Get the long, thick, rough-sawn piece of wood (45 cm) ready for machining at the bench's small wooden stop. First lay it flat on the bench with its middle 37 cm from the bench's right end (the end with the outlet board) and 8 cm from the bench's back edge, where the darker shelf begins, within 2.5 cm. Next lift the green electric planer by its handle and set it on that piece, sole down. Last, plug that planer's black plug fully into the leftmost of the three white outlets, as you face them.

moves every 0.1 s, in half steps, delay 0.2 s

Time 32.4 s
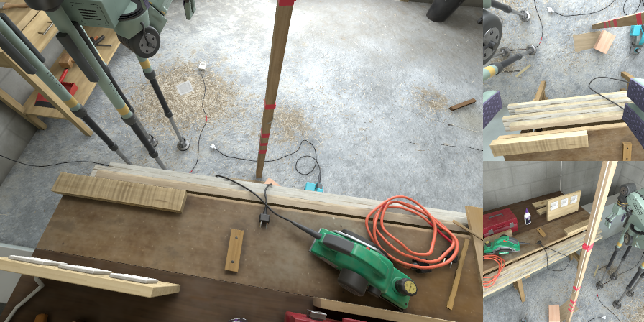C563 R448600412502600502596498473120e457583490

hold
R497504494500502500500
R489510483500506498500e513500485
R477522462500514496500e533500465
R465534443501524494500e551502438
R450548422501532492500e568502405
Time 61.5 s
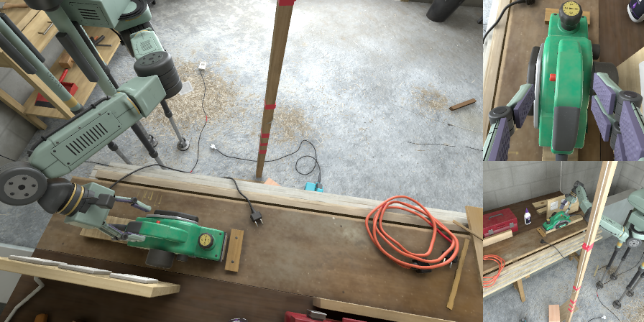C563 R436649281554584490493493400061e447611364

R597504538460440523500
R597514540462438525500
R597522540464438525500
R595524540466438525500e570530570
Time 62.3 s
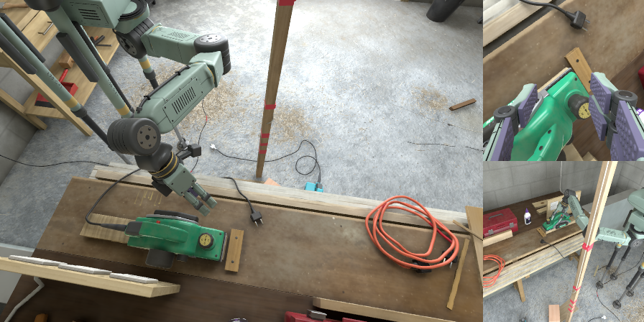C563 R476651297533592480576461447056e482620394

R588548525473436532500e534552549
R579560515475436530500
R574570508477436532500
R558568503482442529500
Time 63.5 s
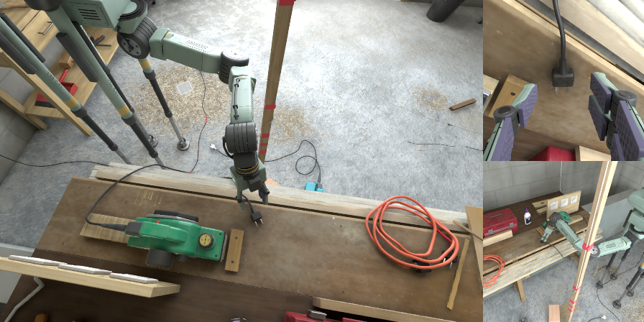C563 R507677303514594469591501542056e491645408

R500516496e500502500
R503528492e499508494
R503538488e497514494
R503544486
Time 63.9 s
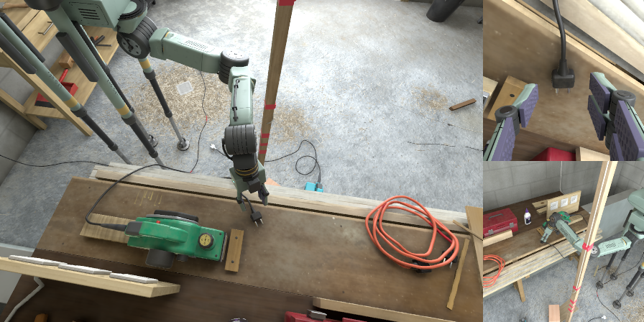C563 R507678302514594469591500542052e491645408

R505544486
R505540490
R503532492
R502520496
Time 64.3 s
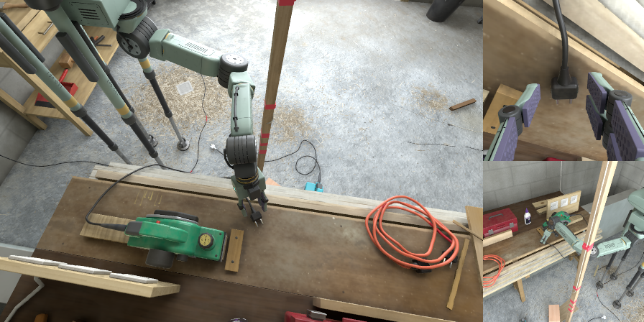C563 R507687300514594469591500542050e490648407

R500510498
R500504498
hold
hold
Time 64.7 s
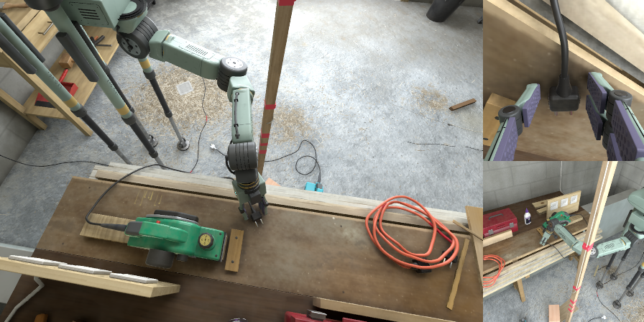C563 R508691298514594469591500542050e489651406

R500500500500500500468
hold
hold
hold
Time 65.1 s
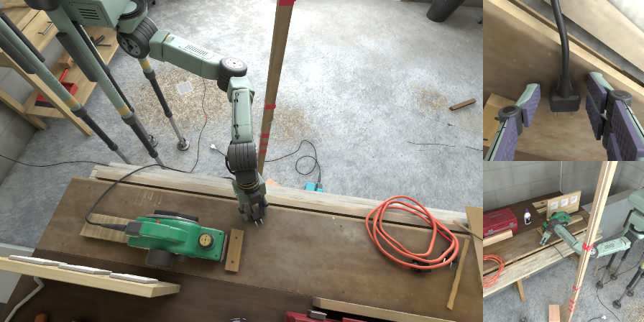C563 R508692298514594469591500542050e489651406

hold
hold
hold
hold
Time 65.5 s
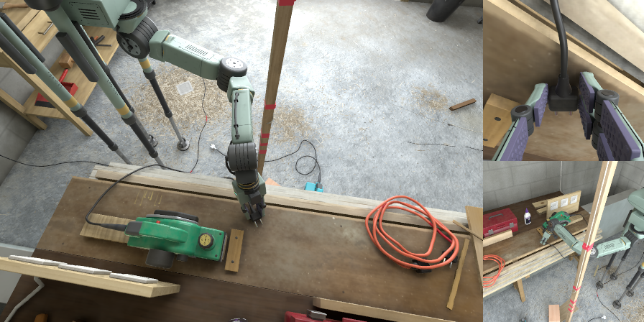C563 R508692298514594469591500542033e489651406

hold
hold
R500490500
R500478500
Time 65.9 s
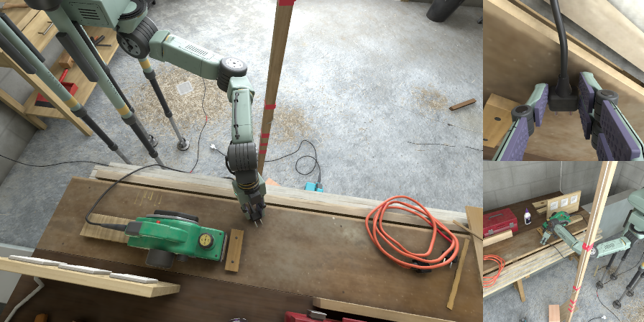C563 R508692298514594469591500542033e489651406

R498456500
R494438499
R488416497502504498500e499450490
R478406494502510500500e495442484
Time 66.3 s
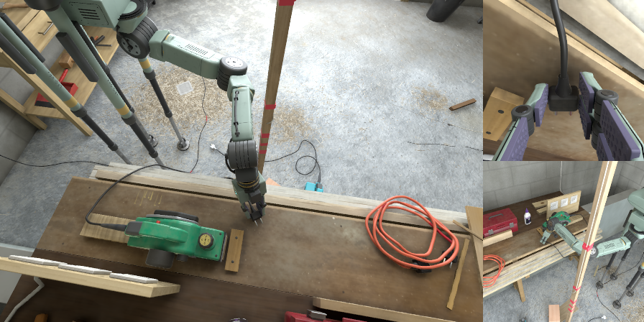C563 R508688298514594469591500542033e489649405

R469400491502514500500e494442481
R459400490502516500500e490446479
R451408488502518500500e486450477
R447412482500520500500
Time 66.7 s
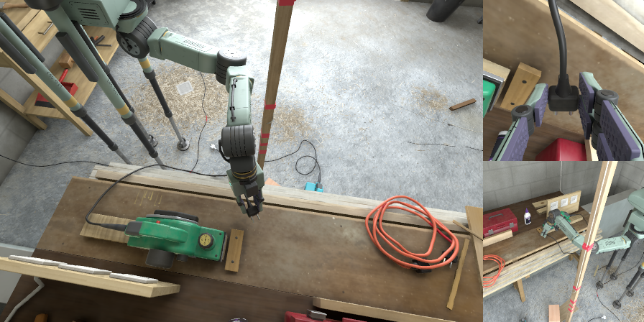C563 R502667297512594469594499535033e488636401

R440422471500522500500
R435438464502520500500
R426456452502520500500
R417466441500520500500
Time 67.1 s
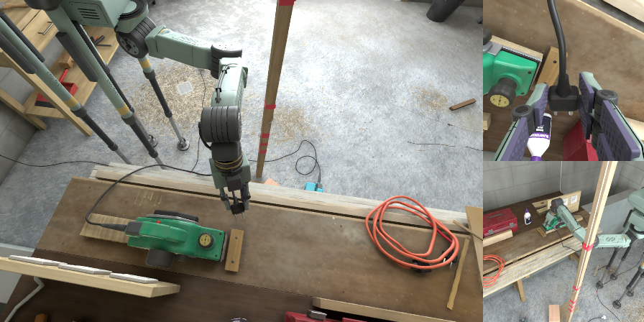C563 R493651293508594468597499523033e485629396

R415478437498520500500
R413480436498520500500e449478443
R413488440498520500500e448482447
R410496444498520500500e450488454
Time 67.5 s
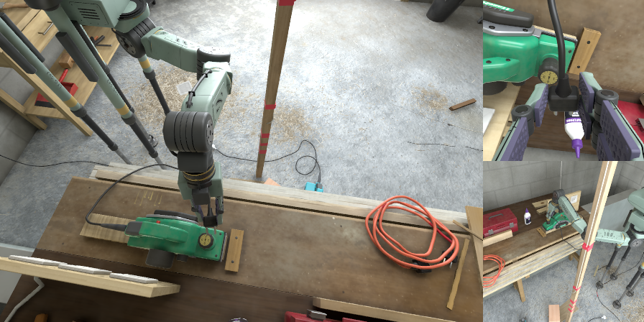C563 R477644282503595468600500509033e476623384

R408510450498520500500
R407518456498520500500
R416528467498516500500
R426532476498512500500
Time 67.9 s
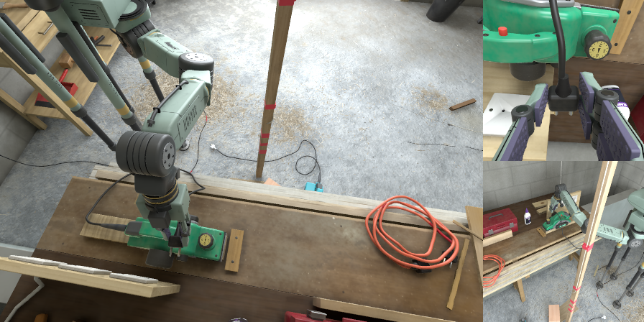C563 R458643271499594467600499495033e465621374

R441534487500508502500
R458530494
R472524500
R484514501
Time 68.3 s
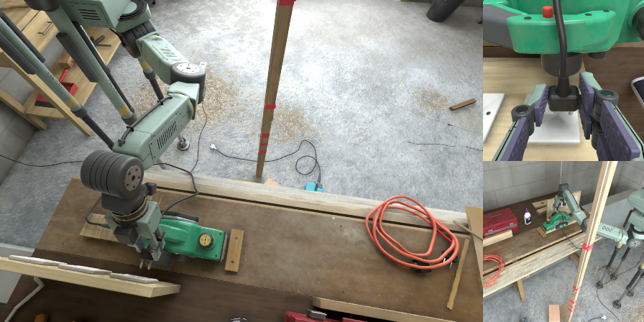C563 R443649265496594466599499486033e460625369

R494506499
hold
hold
hold
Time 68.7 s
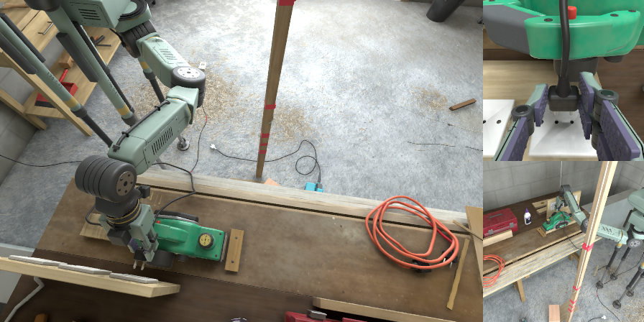C563 R439652265495594467599500485033e460627368

R498500496498500500500
R499498492
R499498486
R499498484498500500500
R498498482
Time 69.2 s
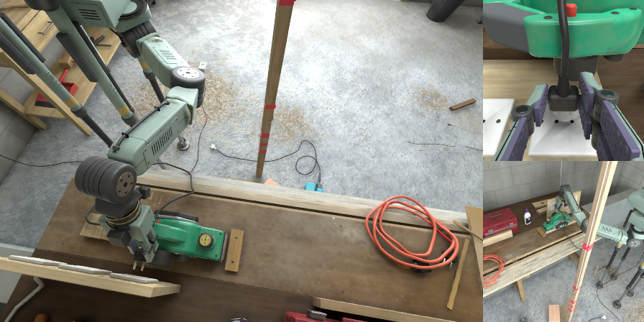C563 R439652264495594466599500485033e459627367

R497498484
R499500486
R499500490
R499500494
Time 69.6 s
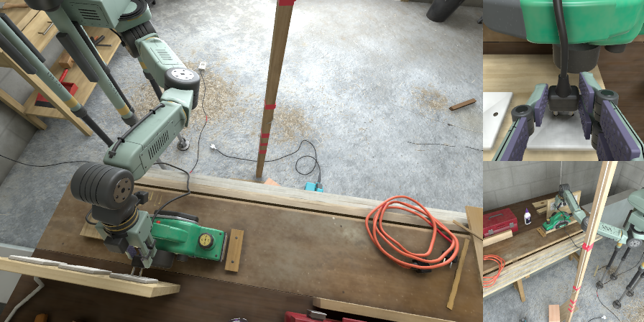C563 R438652262495594466599500485033e456626366

hold
hold
R499500494
R499500490
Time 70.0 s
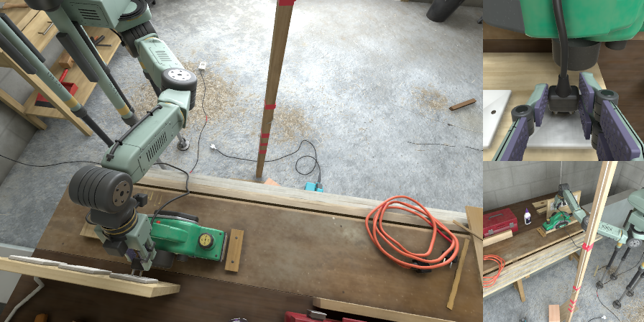C563 R438652260495594466599500485033e454626365

R497500484496500500500
R496500478
R494502473494500501500
R494502473494500501500
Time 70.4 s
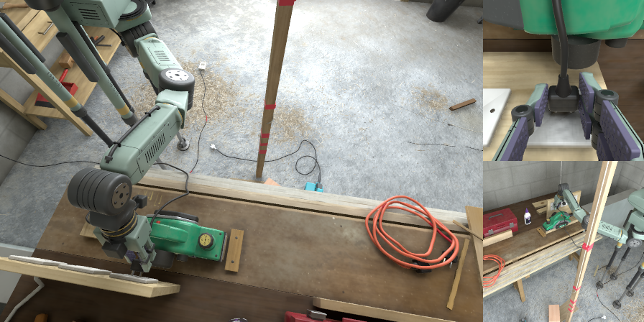C563 R438652259495594467599500485033e453625364

R494502471492500499500
R493502469
R494502477492500499500e500496500
R497502488494500499500
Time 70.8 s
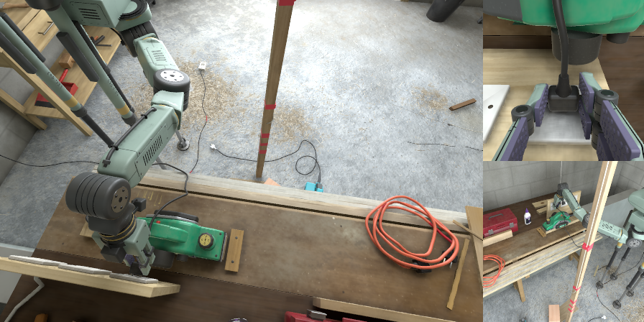C563 R438652258495594467599500485033e450625362

R498500496
R498500500498500500500
hold
hold
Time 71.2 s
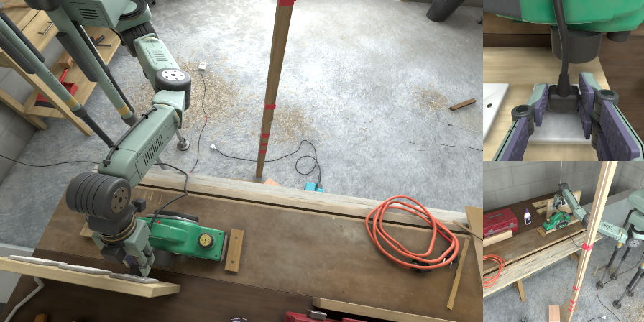C563 R438652257495594466599500485033e451624363

R498500498498502500500
R498500496
R497500490
R495500484496502500500
R494500477494500499500
R494502473492500499500
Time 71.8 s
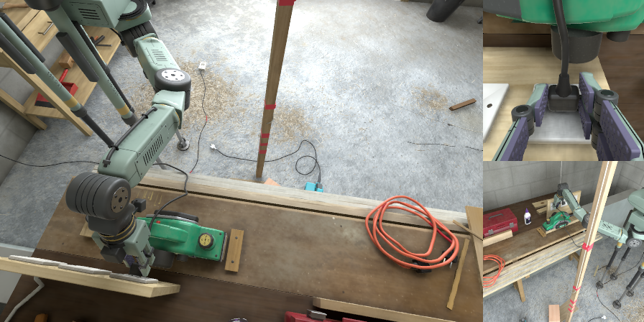C563 R438652257495594466599500485033e451624363

R495502469
R493502467
hold
hold
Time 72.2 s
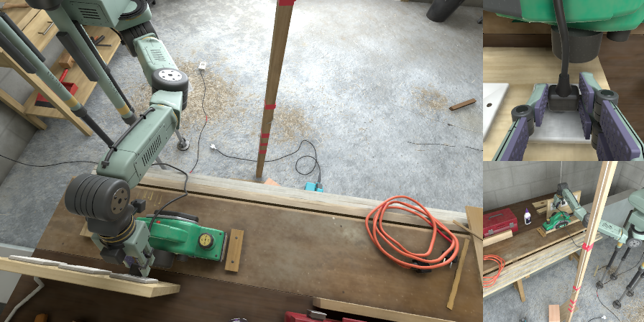C563 R438652257495594467599500486033e449624362

hold
R494502475
R496502480
R497502488492502499500
R498500496494502499500
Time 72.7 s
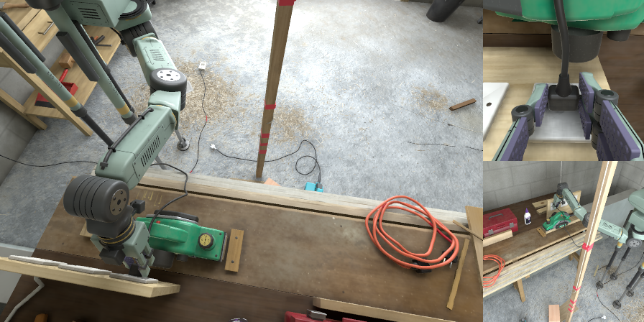C563 R438652257495594467599500486033e449624362

R500500500496502500500
R500500502498502500500
hold
hold
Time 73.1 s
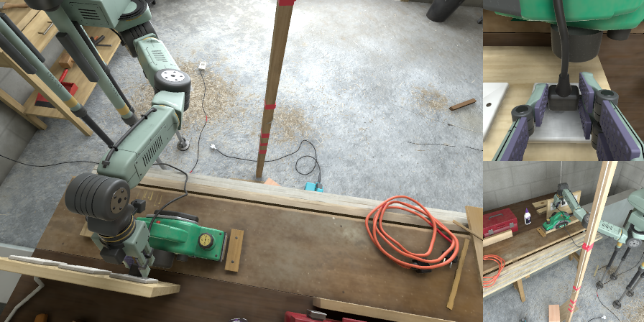C563 R438652257495594466599500485033e451625363

R500500502500502500510
R500500500500502500521
hold
R500500498
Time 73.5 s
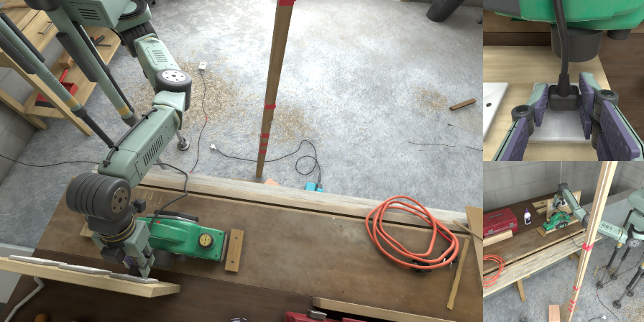C563 R438652257495594465599500485034e451625363

hold
R500498500
R502490504
R501480508
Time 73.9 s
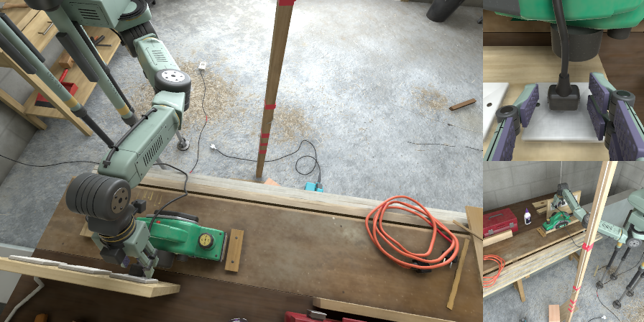C563 R438652257495594465599500484054e451625363

R502460518
R504442528498500500526
R507422541496500500500e532466531
R508416551494500501500e543464540
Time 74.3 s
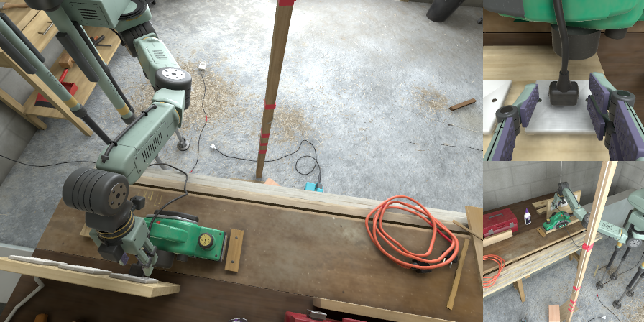C563 R438648259495594465599500485054e452623364

R509420555492500501500
R508432553492500501500
R505454539494500501500
R504470524496500502500
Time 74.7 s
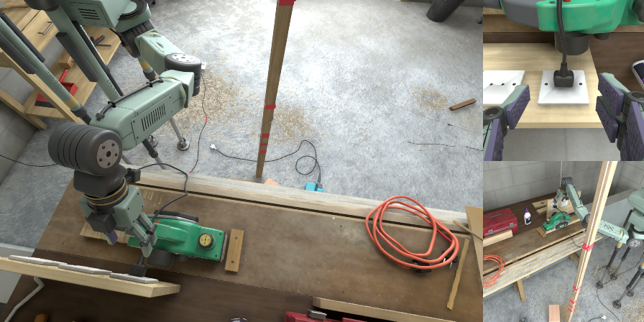C563 R440632268495592461599499485077e460616371

R503486512
hold
hold
hold
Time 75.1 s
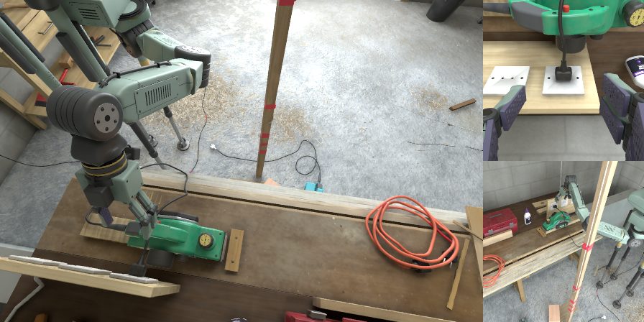C563 R440624274494590457599499485080e465615375

hold
hold
hold
hold
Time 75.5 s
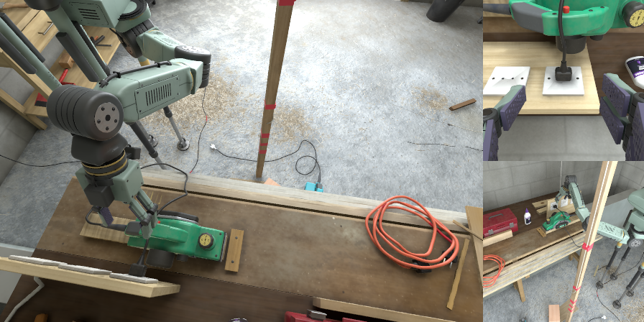C563 R440624274494590458599499485080e465615375

hold
hold
hold
hold
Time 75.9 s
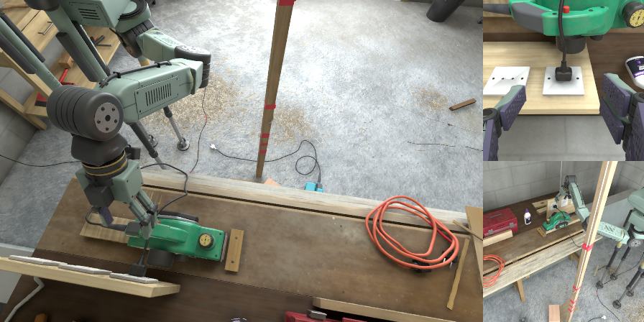C563 R440624274494590458599499485080e465615375

done
